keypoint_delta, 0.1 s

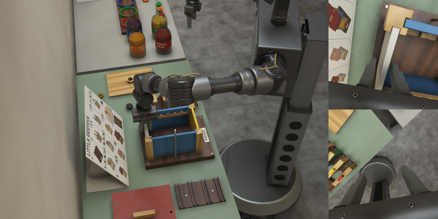R 103 1293 1825, 0 100 0, 34 0 94, 70. L -129 1474 1258, 0 100 0, 99 0 17, 28. Base. Camera 2382, -2 73 68, 100 3 0

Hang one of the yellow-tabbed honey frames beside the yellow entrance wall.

R500500500 L501476503512500501488500497 B500500500
